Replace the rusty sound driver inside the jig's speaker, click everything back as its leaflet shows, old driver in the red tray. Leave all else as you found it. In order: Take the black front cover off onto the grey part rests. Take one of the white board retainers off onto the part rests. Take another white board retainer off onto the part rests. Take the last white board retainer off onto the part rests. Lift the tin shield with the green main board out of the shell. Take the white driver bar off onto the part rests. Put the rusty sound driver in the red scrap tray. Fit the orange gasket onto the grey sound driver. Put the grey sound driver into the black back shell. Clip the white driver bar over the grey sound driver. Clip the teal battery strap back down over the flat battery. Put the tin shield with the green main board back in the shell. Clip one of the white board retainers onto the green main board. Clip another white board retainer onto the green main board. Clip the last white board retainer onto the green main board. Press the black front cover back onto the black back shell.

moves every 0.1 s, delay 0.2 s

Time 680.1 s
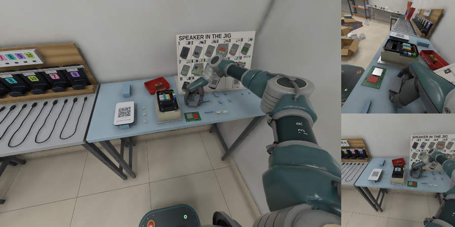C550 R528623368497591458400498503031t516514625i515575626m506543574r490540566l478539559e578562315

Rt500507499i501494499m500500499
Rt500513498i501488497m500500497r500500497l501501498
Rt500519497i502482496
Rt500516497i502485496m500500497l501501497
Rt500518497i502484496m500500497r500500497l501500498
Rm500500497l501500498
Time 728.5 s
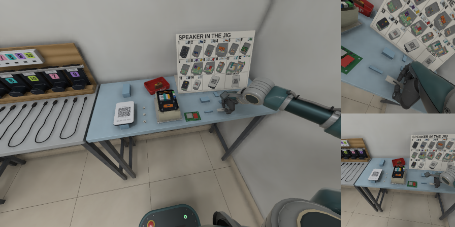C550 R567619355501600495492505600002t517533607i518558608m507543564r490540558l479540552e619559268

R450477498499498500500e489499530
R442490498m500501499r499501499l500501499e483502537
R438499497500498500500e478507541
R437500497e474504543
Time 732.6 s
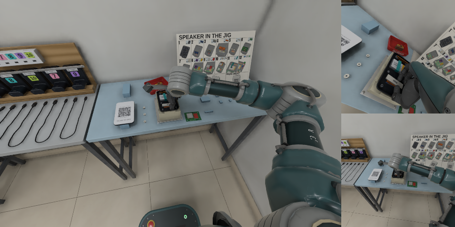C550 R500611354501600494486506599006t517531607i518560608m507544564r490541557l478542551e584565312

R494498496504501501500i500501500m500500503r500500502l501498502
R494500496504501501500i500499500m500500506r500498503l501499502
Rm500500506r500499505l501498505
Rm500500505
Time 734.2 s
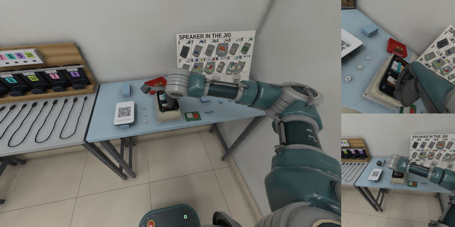C550 R498610353500600498487502599000t517540606i519552608m507544575r490540566l478539559e583565312

R499510498t501501499i501497499
R499514498m500500497r500500497
R499518497t501510495i502491495m500500497r500500497l500501498
R499518497t502518489i503483489m500500497
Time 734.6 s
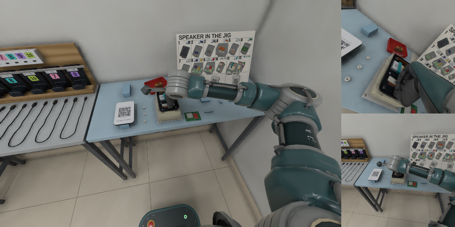C550 R498611354499600500488500599000t518540606i520551606m507544572r490540563l479539557e583566313

Rt503522485i504480486m500500497r500500497l500500498
R500512497t504522486m500500497r500500497l500501498
R499507496m500500497l500501498
R499501496m500500497r500501497l500501498
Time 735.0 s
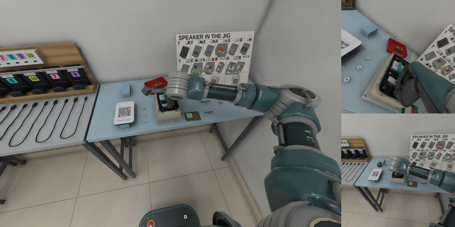C550 R498612355498600501488499599000t518540604i520550605m507544569r490540561l479540555e583567313

R499497496m500500497l500501498
R499497497t504522484i505480484m500500497l500501498
R499497497m500501498r500501499
Ri505481484
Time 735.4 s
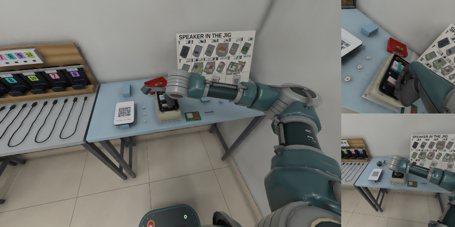C550 R498611353500600498487501599000t518541606i520550607m507544565r490541557l478541552e583566312

Rr500501499
Rr499501499
Ri505481484r499501499
Rt503520486i504482486m500501498r500501499l500500499
Rt503515489i504487489m500501497r500501498l500501498
Rt502511492i503491493r500501498
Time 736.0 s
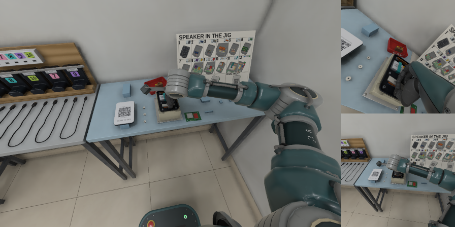C550 R498610353500600498487502599000t517541606i519550607m507545563r490542556l478542551e583566312

Rt501506495i502495496m500501497r500501498l500501498
Rt501501498i501499499r500501498
R500496499t500500498i500501499m500500499r500500499
R501490499t500497500i498505501m500499505r500497503l500499501
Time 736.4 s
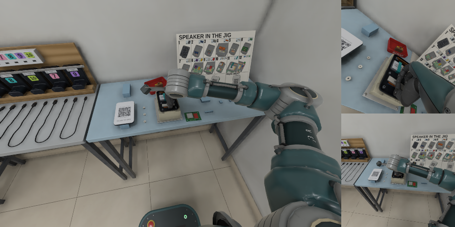C550 R498610353500600498487502599000t518541605i522550607m507546559r490543554l478543549e583566312

R504486500499501500500t499494501i498509502m499498509r500499508l501498507e504489499
R508486501499503500500t500493502i499509502m499498513r500498512l502496511e505490498
R508490501499503499500t500495501l501497509
R504494500499502499500t500499501i499502500m500500507r500499505
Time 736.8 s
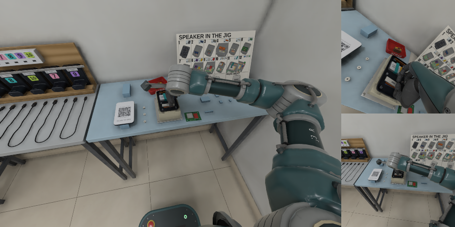C550 R499607353500600498488502599000t517536605i520557608m506544565r490541558l478541552e584564312

Rm500500503
Rt500501500r500500501
Ri499499500
R500500499
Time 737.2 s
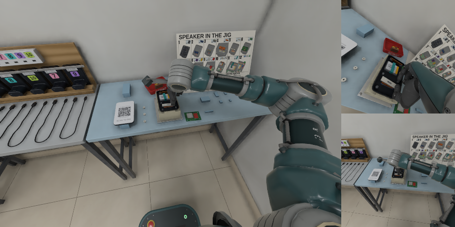C550 R501605354501600497491503600003t517534607i519561608m506544574r490540566l478539559e584562312

Rt500501500
hold
hold
R490500511501499501500t500503500i500497500
R482501523502498501500t501504498i501494497m500500499r500500499
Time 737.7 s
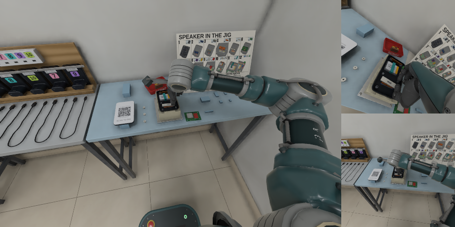C550 R501605354501600497491503600002t517535606i518560609m506544574r490541566l478539559e584562312

R478503529503498500500t501500500i500498499m500500501r500499500
R481504525503498500500t501501498i501497498m501500500
R488507515t501509495i502491495m500500498r500500498l501500498
R494510506t499502501i500500501m500501500r500501500l501500500
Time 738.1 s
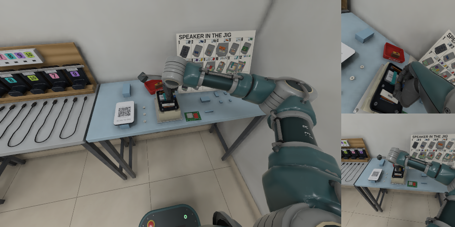C550 R495606363500600499489501599000t518537606i519557607m506543574r490540566l478539559e579563315

R498512500t500505498i500496498m500500499r500501499l500500499
R499513499t499497503i499504503m500500502r500500501l500500501
R499512499t500498502l500500501
R500515499i499504503e501503499
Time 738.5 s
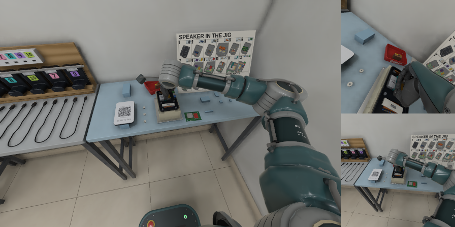C550 R493609366500600500488500599000t518541604i519553606m507544573r490541565l479539559e576565316

R500515499t499496503e501503499
hold
Rt500500501i500500501m500500499r500500499l500500499
Rt500504499i500497500m500500497r500500497l500500497
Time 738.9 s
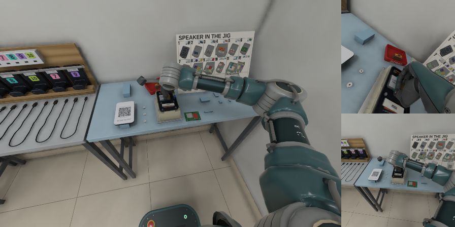C550 R492610367499600502488498599000t518541604i519553605m506544575r490540566l479539560e576566317

Rt501507498i501494499l501500497
Rt501509497i501493498m500500497r500500497
Rm500500497r500500497l501501498
R500511498t501508498m500500497l500500498
R500507498t501507498i501494499m500500497r500500497l500500498
R500502498i501495499m500500497r500500497l500500498
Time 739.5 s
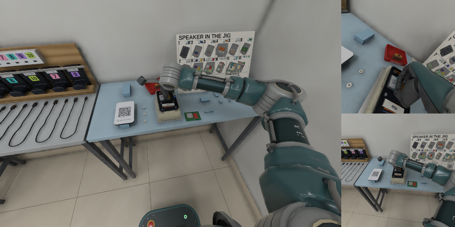C550 R492610367499600502488498599000t518541603i520552604m507544570r491540561l479540556e576566317

R500496498t501506498m500500497l500501498
R501490496t501505498i500496499m500500499l500500499
R502483493t500501500i499500501m500500503r500500502l500500502
R508483485499501500500t500496502i499505502m500500506r500500504l500499506
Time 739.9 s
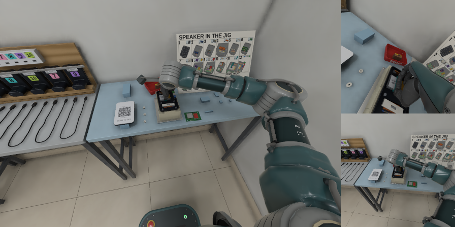C550 R493610366499600500488500599000t518542604i520552605m507544566r491540559l479540553e576565316

R516491474498502500500t500494502i499506502
R520498470497502499500m499500505
R517500474498502499500m499500502r499500502l500500502
R509500484m500500502e510498494
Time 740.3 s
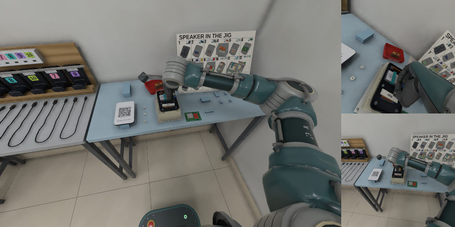C550 R497605359499600499489501599000t518538606i519557608m507544572r491540562l479539558e580563314

R503501492499501500500r500500502e505498497
Rr500500502e502498499
Rr500500502
hold
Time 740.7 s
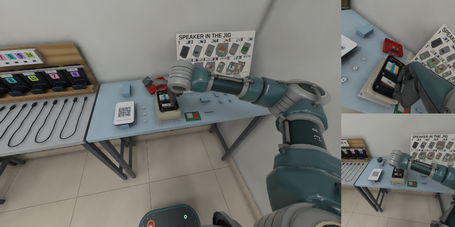C550 R501605354500600497491503600001t518535607i518558608m507543574r490540564l478539560e584563312

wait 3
R513496496501499500500t500494500i499506500
R527493494t499489500i498511500
R542494491502499500500t499486500i498514500
R546500490503498500500
